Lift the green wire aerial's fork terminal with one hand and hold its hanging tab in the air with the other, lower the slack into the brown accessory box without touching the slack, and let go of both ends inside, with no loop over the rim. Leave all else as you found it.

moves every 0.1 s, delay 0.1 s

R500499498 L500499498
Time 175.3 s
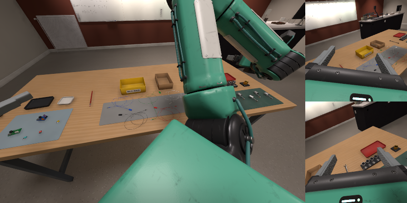C545 R612549377518528594597508479110e526490351 L407536303536507593588531463110e381614210

R500497498 L500498498
R500493499e498495500 L500494499e500495500
R500488499e498489500 L500488499e501489500
R501483498e499483500 L501483498e501484500
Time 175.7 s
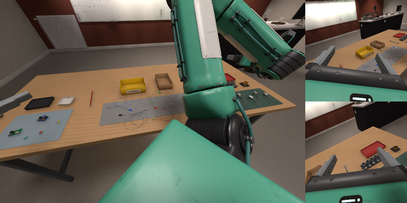C545 R612548377518528594597508479110e525490351 L407535303536507593588531463110e381614210

R501479498e498481500 L501479498e500481500
R500474498e495479499 L500475498e499477502
R500473498e494478498 L500474498e498476502
R500476499e496479499 L500477498e499478501
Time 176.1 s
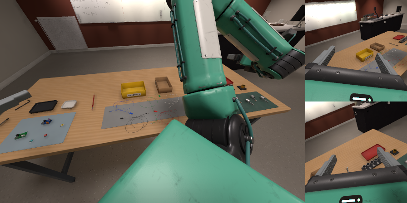C545 R612547376518528594597508479110e525491350 L407534303536507593588531463110e381615211

R500479499e498480500 L500479498e500480500
R500480498e498480500 L500479499e501480500
R500479498e498480500 L500478499e500480500
R500478498e498480500 L501478498e500480500
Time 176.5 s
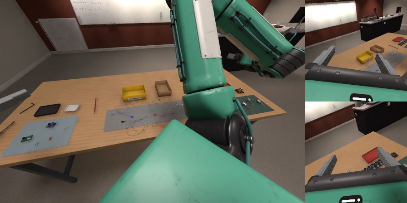C545 R612547377518528594597508479110e525489350 L407534303536507593588531463110e380613211

R500479498e498480500 L501480498e501481499
R500479498e498480500 L500480498e501481499
R501479498e498480500 L500479498e500480500
R501479498e498481500 L500478498e500480500
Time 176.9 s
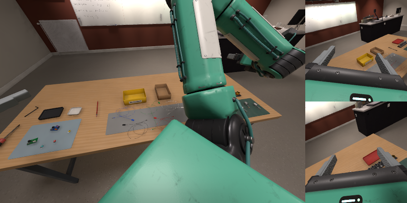C545 R612547376518528594597508479110e525490350 L407534303536507593588531463110e380614211

R500479499e498481500 L500479498e500481500
R500480499e498481500 L500480498e501481500
R500480498e498481500 L500480498e501481500
R500478498e497481500 L500479499e500480500
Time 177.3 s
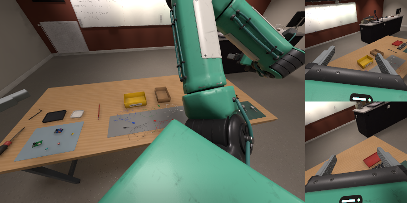C545 R612547377518528594597508479110e525490350 L407534303536507593588531463110e380614211

R500478498e497480500 L501479499e500480500
R500479498e498480500 L501480498e501481500
R501483498e500481501 L500483498e502484498
R501488498e501485502 L500488498e503488497
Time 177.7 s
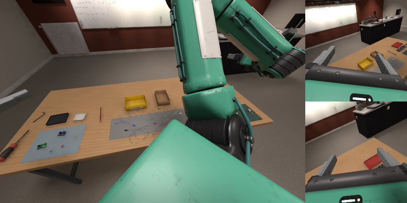C545 R612547376518528594597508479110e525490350 L407534303536507593588531463110e381614211

R500493498e499492501 L500493498e502494498
hold
hold
L500499498
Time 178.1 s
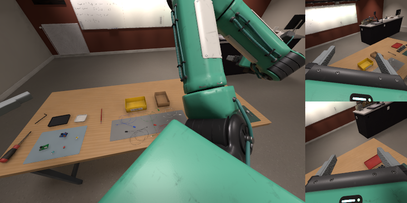C545 R612549376518529594597508479110e526490351 L407536303536507593588531463110e381614210

hold
R501499498499500499500
R502501498498500499500
R501502498497500498500
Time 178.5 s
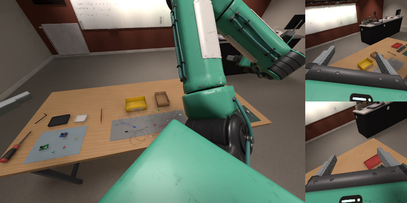C545 R612549376518529594597507479110e525490351 L407536303536507593588531463110e381614210

R501503498496501497500
R502504497495501497500
R503505497494501496500
R504506497493501495500
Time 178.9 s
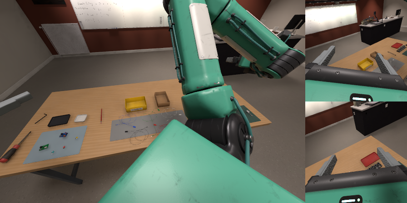C545 R613551376521535591597501477110e524492352 L407536303536507593588531463110e381614210

R504507496492501495500
R504507495491501495500e489516509
R505507495490501493500e487519511
R506508494490501492500e487520510
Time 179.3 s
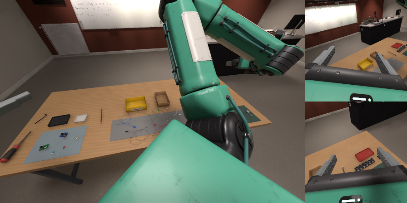C545 R615555375525545586597490476110e520498356 L407536303536507593588531463110e381614210

R507508493489502492500e487522510
R508507492487502491500
R509507491486502490500
R510507490486502490500
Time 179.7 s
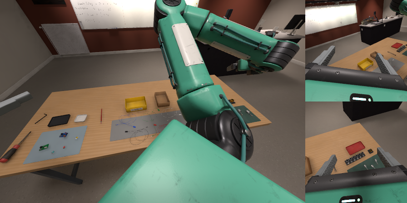C545 R618559373534556576594473478110e515507360 L407536303536507593588531463110e381614210

R511506488485502489500e485530511
R512505487484503488500e486533510
R513503487483503487500e486534509
R513500486483503486500e487538509
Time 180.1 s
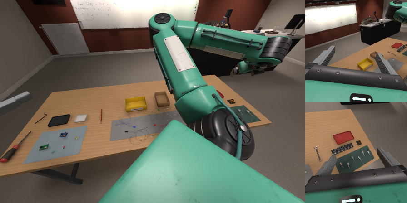C545 R622562369546564562587455482110e511519365 L407536303536507593588531463110e381614210

R514498484482503486500
R515496483481504485500
R515493483481504484500e492542505
R514489483480504483500e494546504
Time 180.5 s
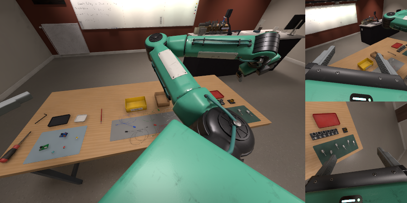C545 R629561362565566538572431496110e507535369 L407536303536507593588531463110e381614210

R513485483479504483500e493546503
R512482484479504482500e495545501
R512479485479504481500e499547499
R510475487478504480500e501550497
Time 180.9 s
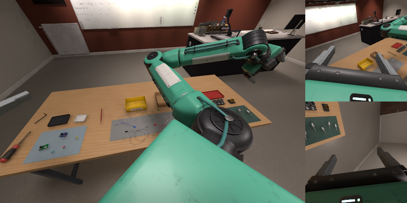C545 R635554356583553514551416517110e506554370 L407535303536507593588531463110e381614210

R507472488477504480500e504550495
R504469491477504479500e506552493
R501465494477505478500e508551491
R497464498476505478500e510550489
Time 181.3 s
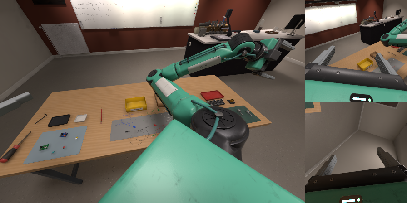C545 R637543352596526494526415546110e508576369 L407536303536507593588531463110e381615210

R494463502476504478500e513549487
R490462505476504477500e517549484
R486463509476505476500
R482465514476505476500
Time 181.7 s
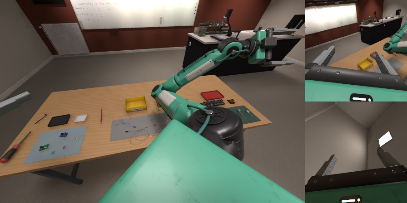C545 R633526355598487485502433574110e515597364 L407536303536507593588531463110e381614210

R478467519475504476500
R474470523475505476500
R470474527475505475500
R468479530475505475500
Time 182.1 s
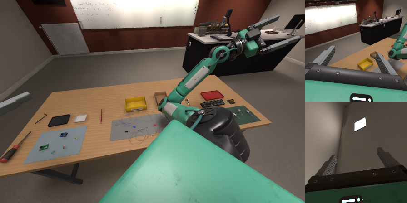C545 R623513365584447491490467594110e525616355 L407536303536507593588531463110e381614210

R465485533475505475500
R463492536475504475500e534530470
R463499538475504475500e535526470
R462505540476505475500e538523469
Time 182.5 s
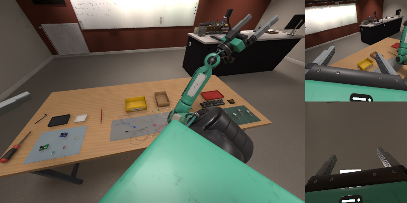C545 R607509381558419512492509599110e540630342 L407536303536507593588531463110e381614210

R461511540476505474500
R461518538476505474500
R460523536477505474500
R456526534479504473500
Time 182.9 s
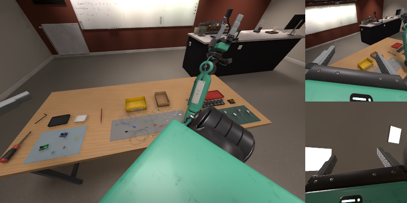C545 R592514397530412537508541591110e557639328 L407536303536507593588531463110e381614210

R453530530480504472500
R451534526482504470500
R448539522483503469500
R448544517485501469500
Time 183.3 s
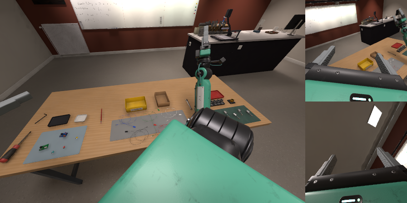C545 R568531413492424565540557572110e575640315 L407536303536507593588531463110e381614210

R449548512487500469500e540487478
R451553507488499469500e534486481
R454557502488498470500e535483482
R459560498489497470500e535480483
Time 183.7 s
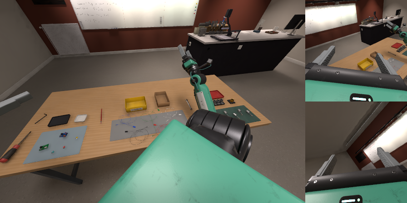C545 R546554418462450578565545561110e592636305 L407536303536507593588531463110e381614210

R465563494490496471500e533478485
R469565489490494471500e532476487
R473568486489493472500e530474490
R475573483486491473500e528472495
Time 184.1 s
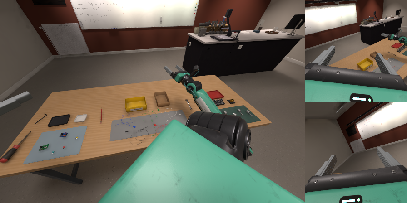C545 R531583415442484580576523560110e606627297 L407536303536507593588531463110e381614210

R477579481481490472500e527469505
R483579482477491474500e523468515
R492567487475495479500e516470523
R499552493476500483500e509474528
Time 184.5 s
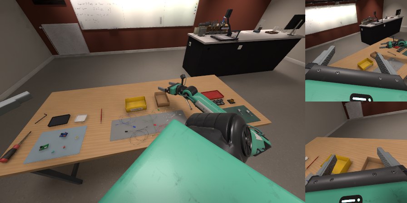C545 R523614408434526570575511566110e617614298 L407536303536507593588531463110e381614210

R505538498479505486500e504478529
R508528502483508488500e502481528
R511520504486509489500e500483526
R512514505489510491500e498485523
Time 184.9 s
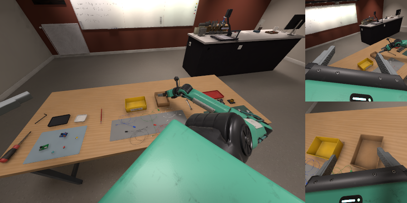C545 R525635408449563559582514555110e620604309 L407536303536507593588531463110e381614210

R512509506491511492500e498486521
R513507506493511492500e497487520
R513505506494511493500e497488518
R512502505496510494500e497489516
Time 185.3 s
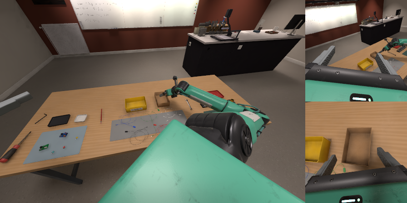C545 R530639410465575556590510542110e619599318 L407536303536507593588531463110e381615210

R511500505497509495500e497490514
R510500504498509495500e497491513
R509499504498508496500e497492512
R508498503499507497500e498494509
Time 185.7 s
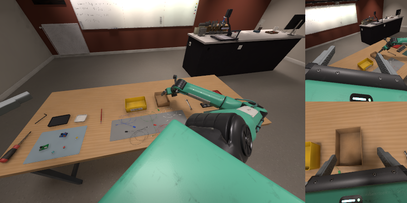C545 R536641413482581556597504526110e618594324 L407536303536507593588531463110e381614210

R506497502500505497500e498494508
R505498501500504498500e498495506
R504498501500503499500
hold
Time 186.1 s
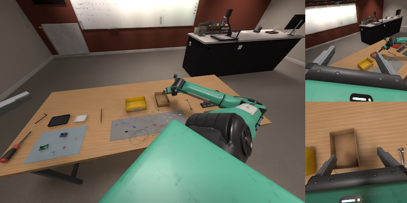C545 R538640415489582557598501518110e618592326 L407536303536507593588531463110e381615210

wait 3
R500498498
R500497497
hold
hold
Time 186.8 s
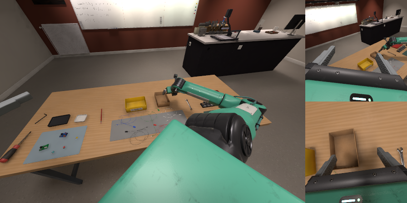C545 R539640415489582557598500518110e618592326 L407536303536507593588531463110e381615210

hold
R500502502500500499488
R499507505500500499460
R497513510500500500469
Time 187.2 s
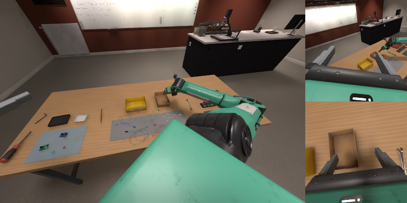C545 R538641416490582556598500518089e617592327 L407536303536507593588531463110e381615210

R497519514500500500460
R497520515
R497520515500500500474
R497519512
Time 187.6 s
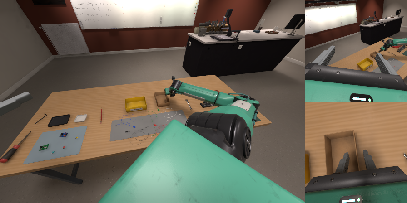C545 R537650422490582556598499518028e614591332 L407536303536507593588531463110e381614210

R498518508e492501510
R499516503
R500514500
R501510499
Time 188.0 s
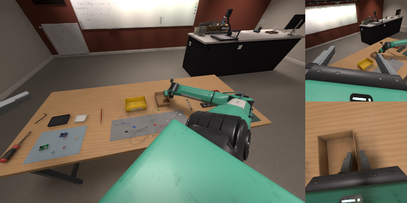C545 R536658426490582556598499518021e611592336 L407536303536507593588531463110e381614210

R501505499
R500501499
hold
R500499498
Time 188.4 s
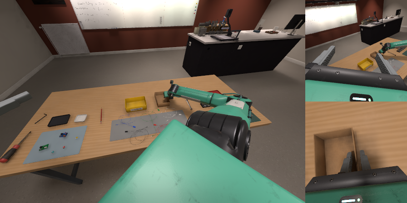C545 R536661426490582556598500518021e610594336 L407536303536507593588531463110e381614210

hold
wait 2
R500498499500500500495
hold
R500498498500500500495
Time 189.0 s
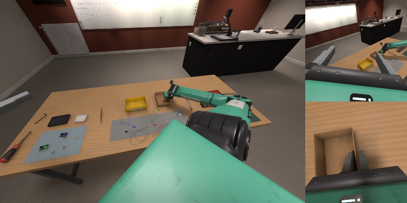C545 R536661426490582556598500518016e610594336 L407536303536507593588531463110e381614210

hold
R501499499500500500497
R501499499
R500498499500500500497
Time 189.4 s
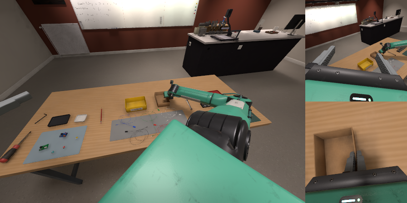C545 R536661426490582556598500518007e610594336 L407536303536507593588531463110e381614210

hold
hold
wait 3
R500489498
R500477498501500500497
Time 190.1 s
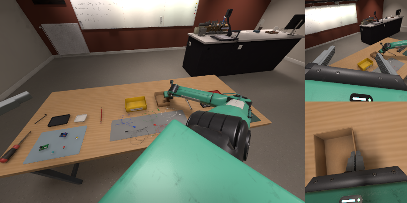C545 R536661426490582556598500518002e610594336 L407536303536507593588531463110e381614210

R499462498
R496453496500499500500e505482504
R485454490500495500504e502482507
R471462482500491500500e498484510
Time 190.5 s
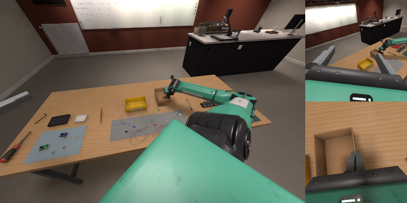C545 R536649425490582556598500518002e612588336 L407536303536507593588531463110e381614210

R460477476500488500500e494485514
R453491473500485500500e490482519
R450498471500483500500e487477523
R451499470499483501500e485471525
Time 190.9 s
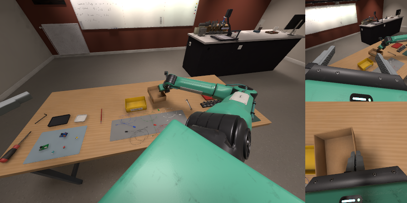C545 R519636416481582554594499535002e611581342 L407536303536507593588531463110e381614210

R457499472499485501500e484474523
R464498476500486501500e485497514
R465499477500486500500e487525505
R460500474500485500500
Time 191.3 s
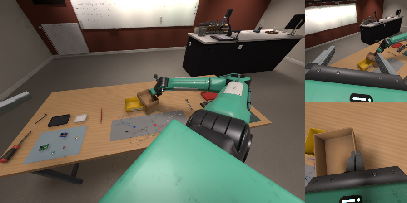C545 R500636405468582547583499556002e604573350 L407536303536507593588531463110e381614210

R453499470500483501500
R450498469500481501500
R451498469500481500500
R452499469500482500500 L500499498
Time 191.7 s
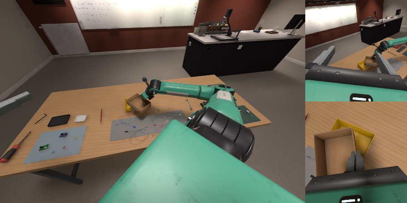C545 R479636392457582537565500576002e594591352 L407536303536507593588531463110e381614210

R452499469499482501500
R452499469499482501500
R453499469500481500500
R453499469500481500500
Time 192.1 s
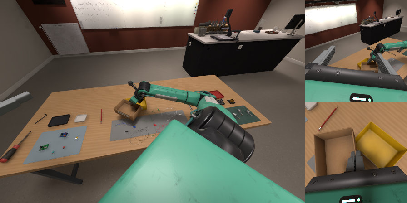C545 R461636381449582525545500589002e578605354 L407536303536507593588531463110e381614210

R453499469500482500500
R453499468500482500500
R453499468500482501500
R453499469500483501500
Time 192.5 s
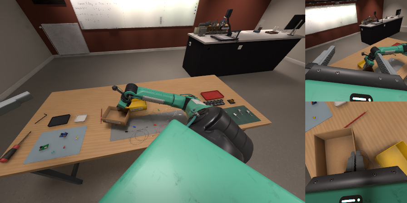C545 R437636366444583508514500599002e558612356 L408536303536507593588531463110e381614210

R454499469500483500500
R454498469499483500500
R454499470500484500500
R455502470500484500500
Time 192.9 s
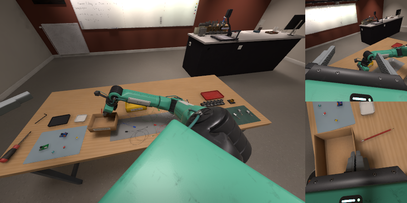C545 R416636352444582492487501599002e537616356 L408536303536507593588531463110e381614210

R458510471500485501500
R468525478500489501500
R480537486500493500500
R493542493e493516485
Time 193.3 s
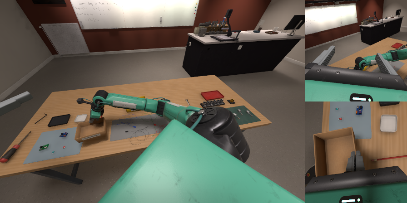C545 R398642340447582480465500594002e519617352 L408536303536507593588531463110e382614210

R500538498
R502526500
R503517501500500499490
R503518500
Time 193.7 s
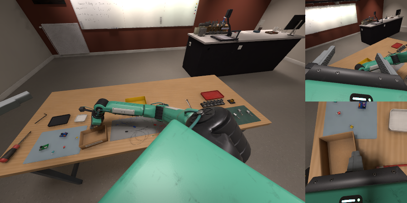C545 R395655339446581478463500593000e518622347 L408535303536507593588531463110e381614210

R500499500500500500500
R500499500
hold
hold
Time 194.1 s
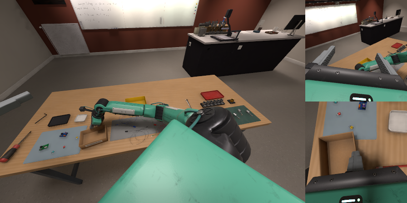C545 R394655339445580478463500593000e518622348 L407536303536507593588531463110e382614210

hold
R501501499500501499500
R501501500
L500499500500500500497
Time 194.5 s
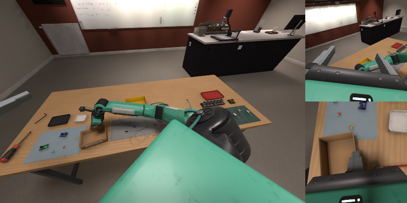C545 R394655339445581478463500593000e517622348 L408535303536507593588531463110e381614210

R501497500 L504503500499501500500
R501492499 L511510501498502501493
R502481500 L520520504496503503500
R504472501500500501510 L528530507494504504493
